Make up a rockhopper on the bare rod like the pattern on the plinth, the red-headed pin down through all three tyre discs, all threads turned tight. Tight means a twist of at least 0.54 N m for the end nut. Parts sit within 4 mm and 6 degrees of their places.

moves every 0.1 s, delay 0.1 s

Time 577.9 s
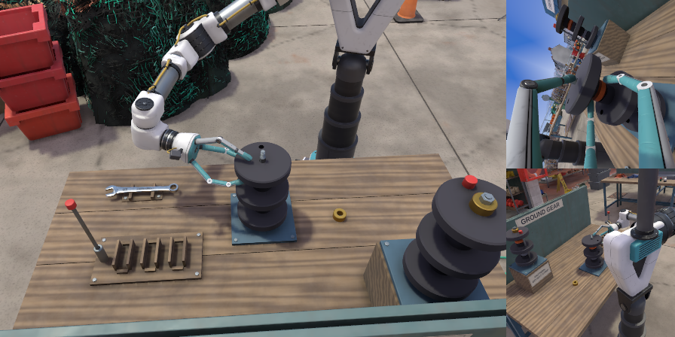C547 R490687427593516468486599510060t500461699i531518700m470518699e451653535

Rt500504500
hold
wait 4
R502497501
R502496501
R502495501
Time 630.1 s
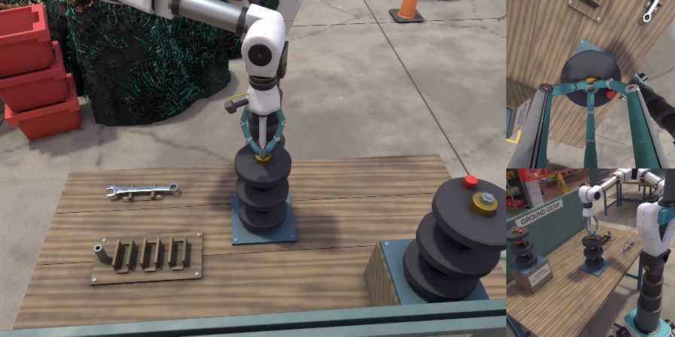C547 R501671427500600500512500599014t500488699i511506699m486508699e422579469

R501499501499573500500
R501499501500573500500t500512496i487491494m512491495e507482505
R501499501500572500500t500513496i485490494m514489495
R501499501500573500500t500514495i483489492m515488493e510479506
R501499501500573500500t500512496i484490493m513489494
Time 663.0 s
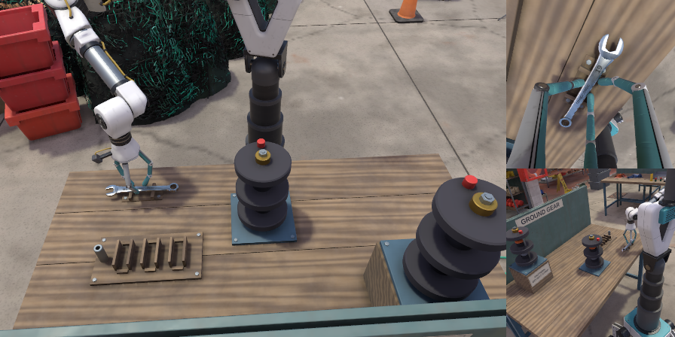C547 R402736454500600500495500600028t500480700i519511700m484510700e366615524

Ri495497500m506496499
Ri495497500m506496500
Ri495497500m506496500
Ri495497500
Ri495497500m501499499
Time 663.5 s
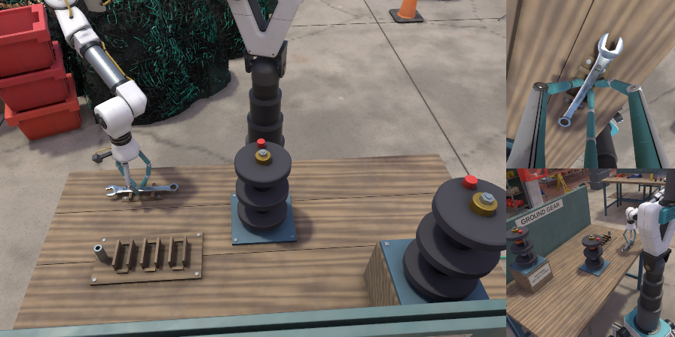C547 R402736454500600500495500600019t500477700i512507700m490507701e366615524

Ri495497500m500499499
Ri495496500
Ri495496499
Ri494495499
Rt500503499i498497499m502498499
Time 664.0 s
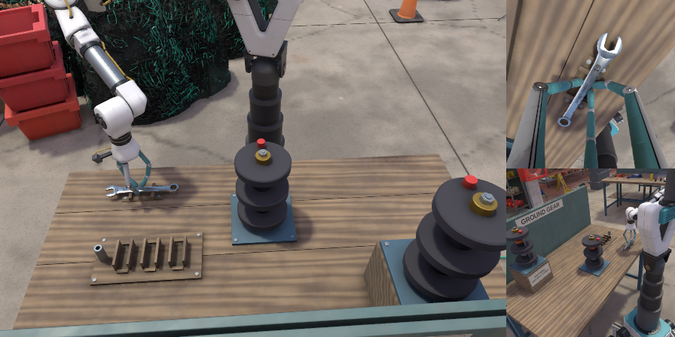C547 R402736454500600500495500600016t500477700i507506700m490506700e366615524

Rt500510497i491493495m510494496
hold
hold
Ri492493497m507495497
Rt500507498i491493496m508494496
Rt500508498i490492495m510494496
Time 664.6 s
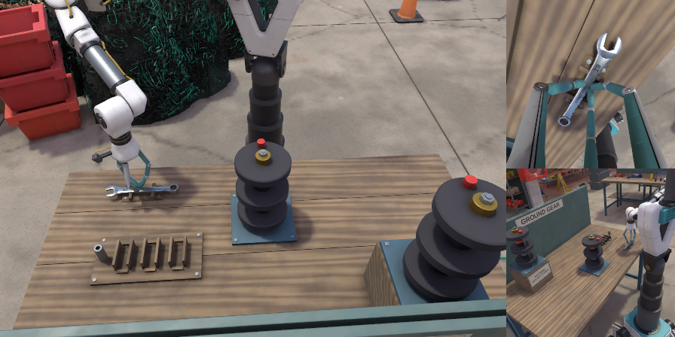C547 R402735454500600500495500600007t500482698i503504699m495504698e366615524

Rt500509497i488491494m511493495
Rt500510498i487490494m512492495
Rt500511497i486490493m513491494
Rt500512496i485489492m515491493
Rt500513496i483488492m516490493
Rt500515496i482487491m517489492
Rt500516495i481487490m518488491
Rt500517494i480486489m520488490
Rt500518494i478485488m521487489
Rt500519493i477485487m522486488
Rt500520493i476484486m523485487
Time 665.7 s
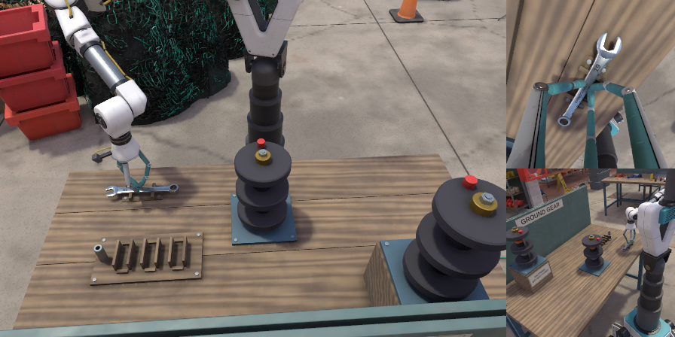C547 R402735454500600500495500600007t500482698i503504698m495504698e366615524

Rt500521493i475483486m525485487
Rt500522492i474482485m526484486
Rt500523492i473481484m527483485
Rt500524491i471481483m528482484
Rt500525491i470480482m529482483
hold
R501498501
R502494501
R503487500500503500500
R506479498500507500500
R512473496500514500500
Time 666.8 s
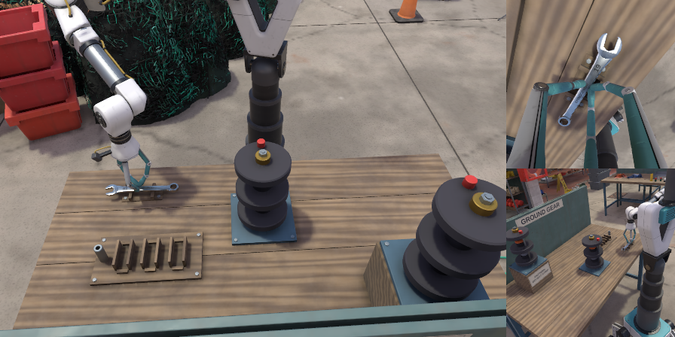C547 R402733454500600500497500600006t500482698i502504698m495504698e366615525

R518468493500521500500e501487495
R524466490500529501500
R528465488500536501500
R532466487500541500500
R533467486500543500500
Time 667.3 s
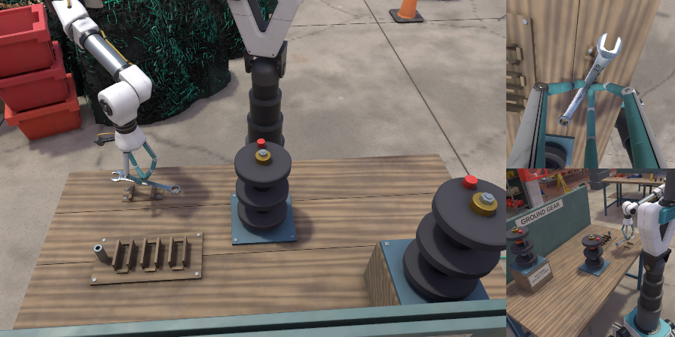C547 R412719449500600500541500591006t500482698i502504698m495504698e367610521

R533467486500544500500
R533466486500544500500e508490481
R532465486499545500500e509488481
R531464487500545500500e510485480
R530464488500545500500e510485481
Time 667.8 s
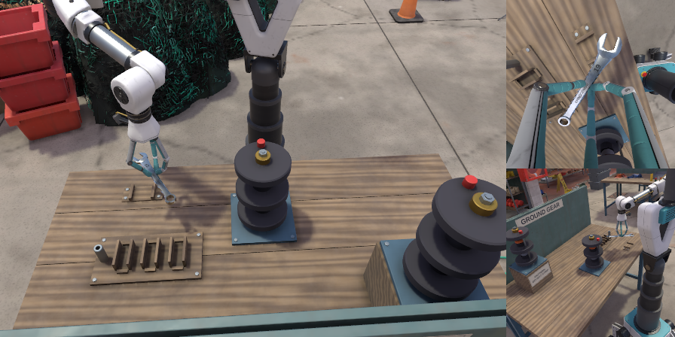C547 R425705443499600499589501546006t500482698i502504698m495504698e371605512

R530463488500544500500
R529462488500544500500
R529461488500544500500
R529462488500545500500
R529463487500545501500e516479480
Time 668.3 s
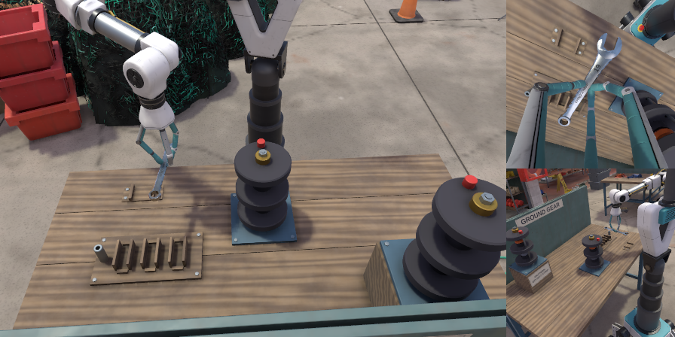C547 R438689438499600500598501482006t500482698i502504698m495504698e376598503

R529464487500545501500
R531464487500544500500
R532467487500544500500
R534471486500544500500
R537474485500545500500e525481477
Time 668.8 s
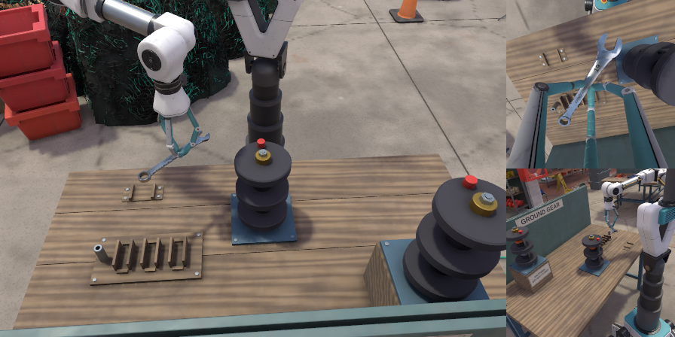C547 R449676432499600501571501429006t500482698i502504698m495504698e383591495

R539478484500544500500e528481476
R538482484500542500500
R535488485500538500500
R529495488500532500500
R522499491500525500500
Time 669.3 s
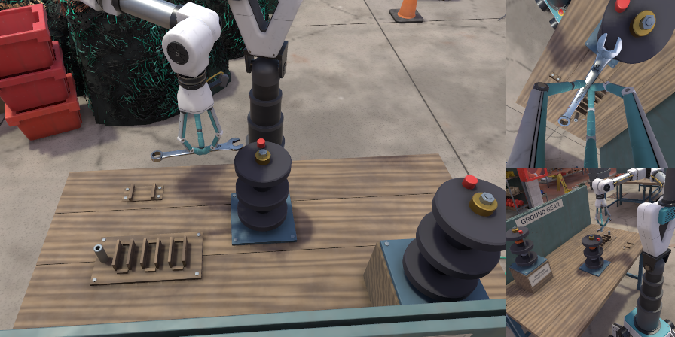C547 R465668425499600502516502401006t500482698i502504698m495504698e395584484

R514503495500516500500
R508504498499509500500
R504504499
hold
R502499501500500500500
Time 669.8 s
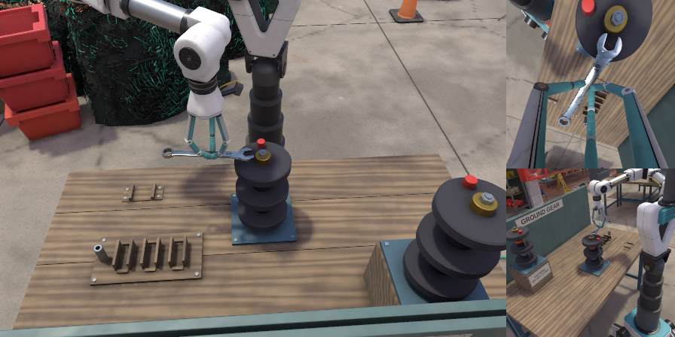C547 R469670423500600501496501400006t500482698i502504698m495504698e400584480

hold
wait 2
R503499501501500500500
R506499501502499500500
R508500501503499500500
R509500501503499500500
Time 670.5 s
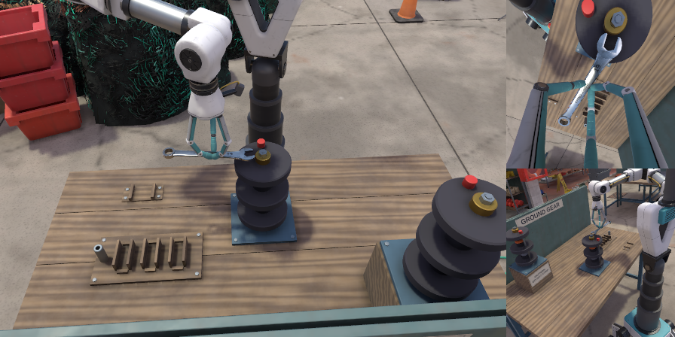C547 R470670423500600503496503400006t500482698i502504698m495504698e401584480

R508500501
R508499501502500500500
R508499502
R508499502
R506499502
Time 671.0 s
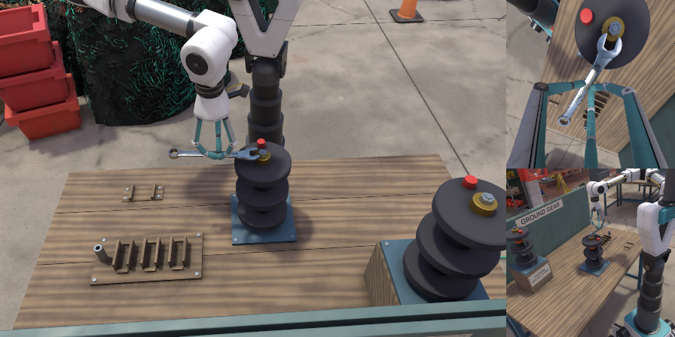C547 R474671424500600506497506400006t500482698i502504698m495504698e404585477

R505498502
hold
R503498502
R503498501
R503499501
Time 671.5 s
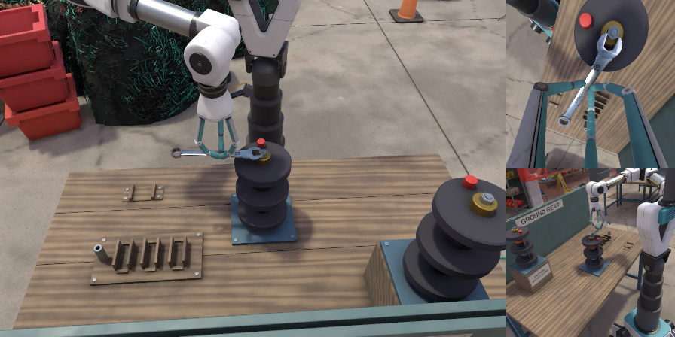C547 R475671424500600506497506400007t500482698i502504698m495504698e404585477

R504499501
Re501498500
R503498502
R503498502
R504498502
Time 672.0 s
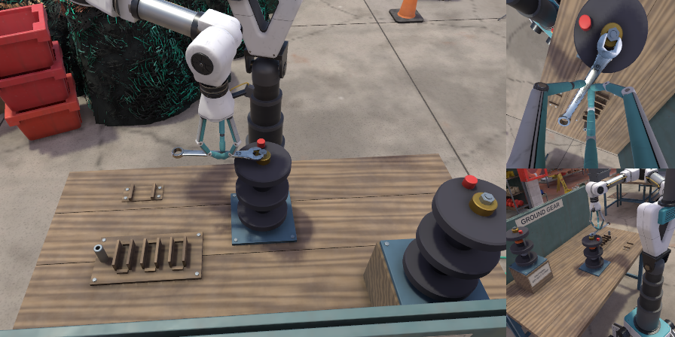C547 R475671424500600506497506400007t500482698i502504698m495504698e405584477

hold
R504498501
hold
R504498501
R504499501
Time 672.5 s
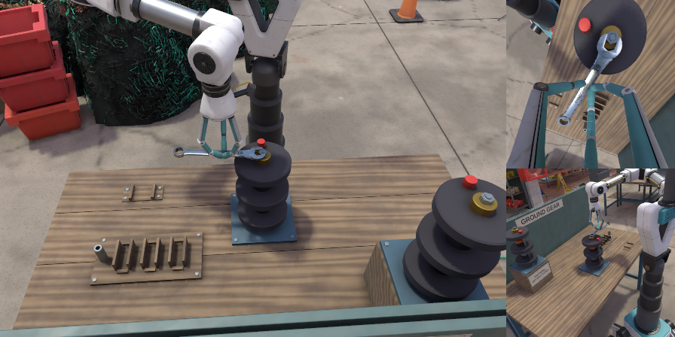C547 R476671424500600506497506400007t500482698i502504698m495504698e406584477

R505499502
R506499502
R502498501
hold
R499498500
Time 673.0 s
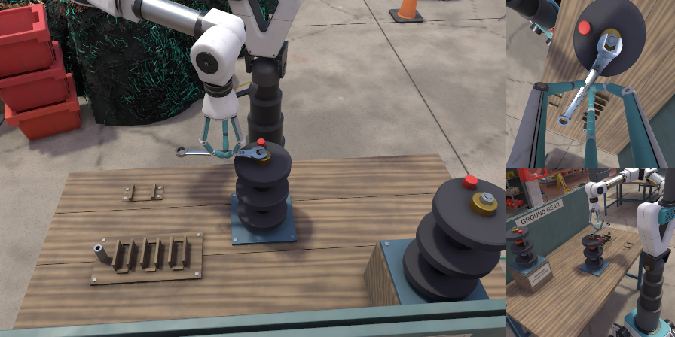C547 R477671425500600506497506400006t500482698i502504698m495504698e406584476

hold
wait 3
R500499500501499501500
R500499500502499501500
R500499500503499502500
R500499500503500502500
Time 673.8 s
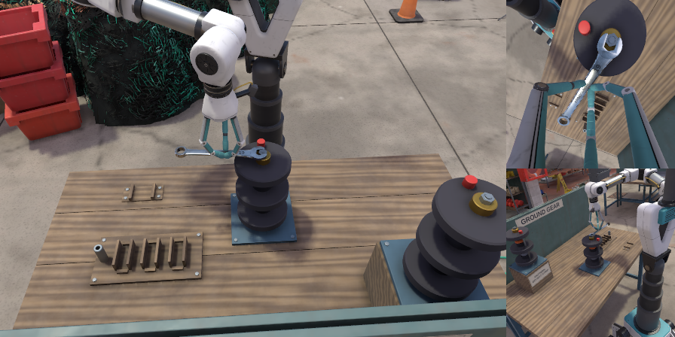C547 R477671425500600508497508400006t500482698i502504698m495504698e406584476

R501498500503500502500
hold
R502498501
R503499501
R504499502
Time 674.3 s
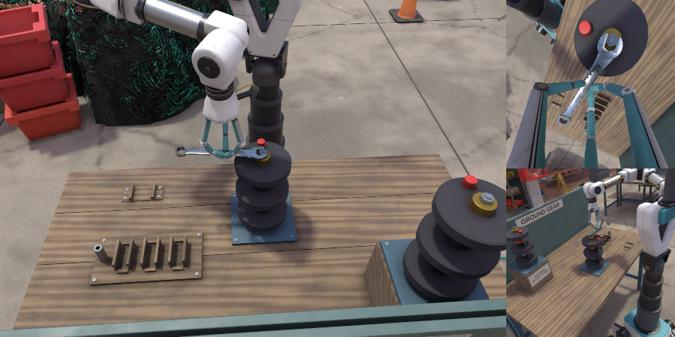C547 R477671425498599511497511401006t500482698i502504698m495504698e408584475

hold
R504498501
R504498501
hold
R502498501
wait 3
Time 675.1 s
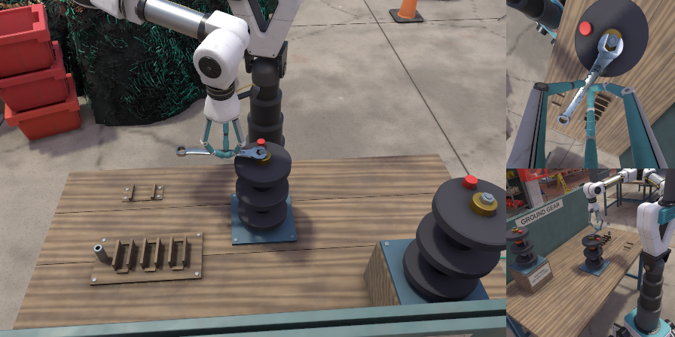C547 R478671425498599511497511401006t500482698i502504698m495504698e409584474

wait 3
R502499500501500500500
R502499499502500500500
R503498499503500500500
R503498499503500500500
R504498499t500526490
hold
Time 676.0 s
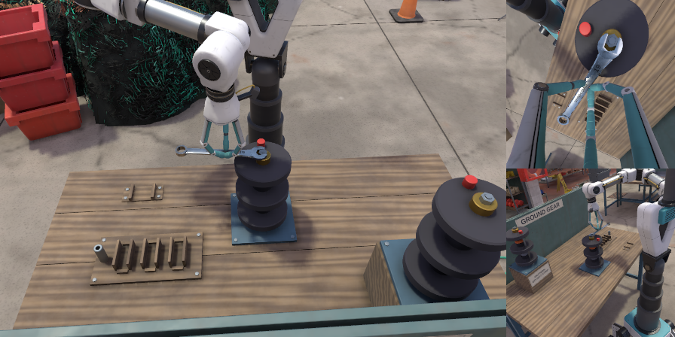C547 R478671425498599513497513401006t500481698i502504698m495503698e410584474

R505498501
R502498501
hold
hold
R502499500
hold
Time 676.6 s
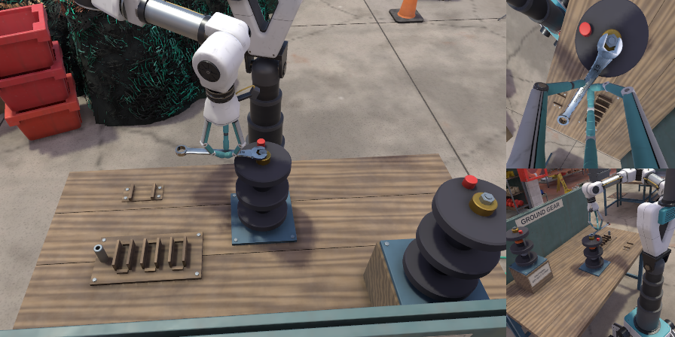C547 R478671424498599514497514401006t500481698i502504698m495503698e410585473

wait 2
R500498500
R499498500
R497499499
R496499499
R494499499
R501499501
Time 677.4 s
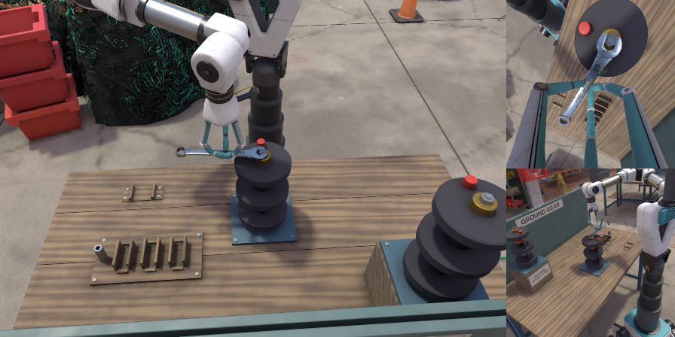C547 R477671424499599514497514401006t500481698i502504698m495503698e410585474

hold
hold
hold
hold
R501498501
hold
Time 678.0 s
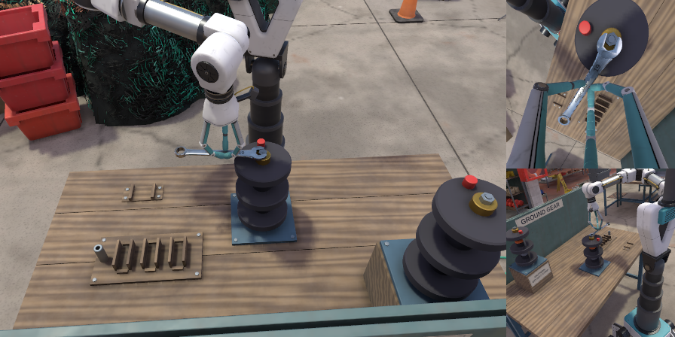C547 R477671424499599514497514401006t500482698i502504698m495504698e410585474

R501498502500501500500
R501499503499501500500
R501499503498502500500
R501499503497502500500
R502498503
R503498503498501500500
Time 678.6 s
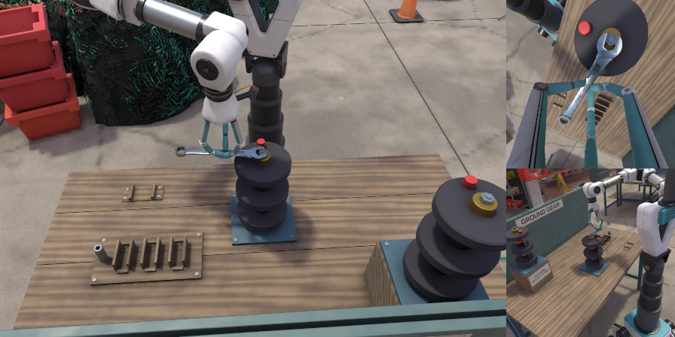C547 R477671425499599511495511401006t500482698i502504698m495504698e408585475

R504498502
R505498502
R506498501
R506498501
R502498500
